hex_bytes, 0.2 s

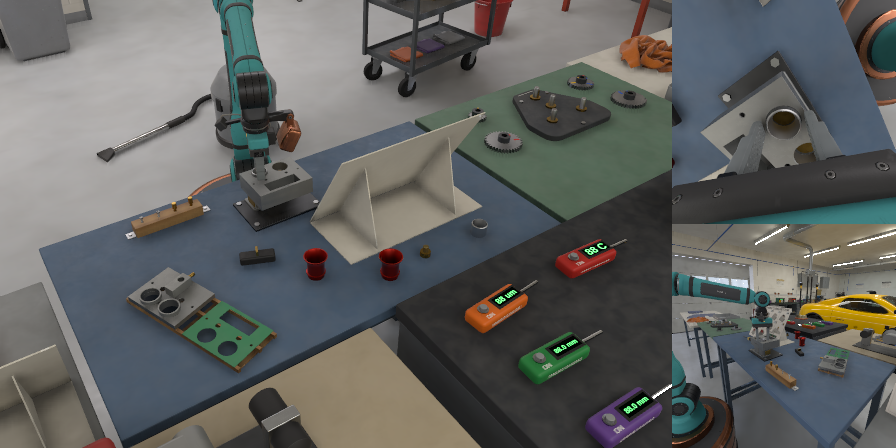R -201 918 1381, 0 100 0, -21 0 98, 48. Base. Camera 1030, 0 62 78, 100 0 0

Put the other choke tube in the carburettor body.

8267F67818008008008F9800800800
